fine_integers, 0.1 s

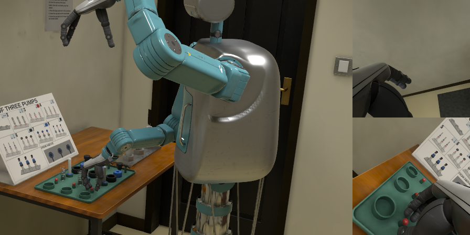R 429 -150 29, 0 0 -100, 87 -50 0, 20, tips 15 29 125, 21 65 126, 4 64 126. L 433 224 605, 0 0 -100, -100 0 0, 96, tips 15 12 123, 21 -106 124, 4 -106 125. Base. Camera 357 1535 761, -13 -96 -26, -99 11 7
42906,-15049,2942,-27139,-15768,29,1993,1524,2946,12458,2086,6464,12579,373,6413,12570,43312,22401,60503,22199,-22199,-20,9600,1518,1202,12309,2118,-10568,12423,411,-10622,12529,0,0,0

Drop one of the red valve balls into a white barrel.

42912,-15110,2731,-27145,-15766,9,2031,1552,2909,12441,2083,6519,12546,375,6432,12577,43329,22374,60502,22199,-22197,-21,9600,1518,1202,12309,2118,-10568,12423,411,-10622,12529,-10,-6,-1
